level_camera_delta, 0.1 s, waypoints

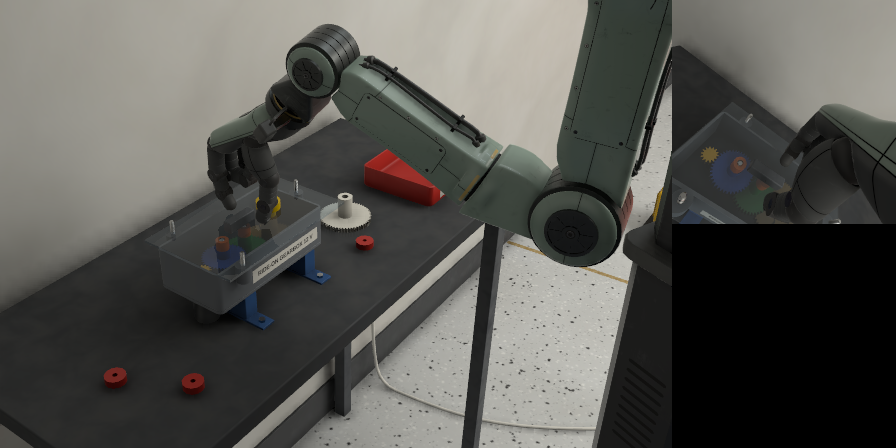R -127 591 1000, 0 100 0, -80 0 60, 24, tips 20 26 149, 20 86 150, 8 53 89, -13 48 79. Camera 1528, 0 53 85, 100 0 0

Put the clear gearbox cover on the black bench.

R500500500500500501497t500502500i500496500m500500499r500500500
